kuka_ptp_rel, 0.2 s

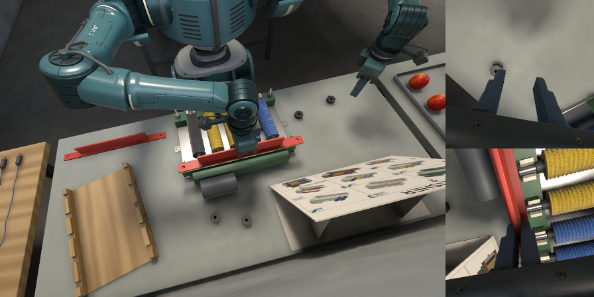R joints 101 15 -105 96 -81 77 -11, 427 -6 959, 0 0 -100, -100 1 0, 5. L joints 110 93 -110 124 89 -91 71, 320 401 966, 0 0 -100, 64 -77 0, 38. Torso joints 401. Base. Camera 690 -85 1491, -46 5 -89, 23 97 -7

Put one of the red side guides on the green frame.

R: PTP_REL {A1 -0.12, A2 0.65, A3 -0.30, A4 4.40, A5 -1.16, A6 -1.15, A7 3.84}
R: GRIP(0.3)
L: PTP_REL {A1 -0.02, A2 -0.03, A3 -0.02, A4 -0.06, A5 0.00, A6 0.03, A7 -0.03}
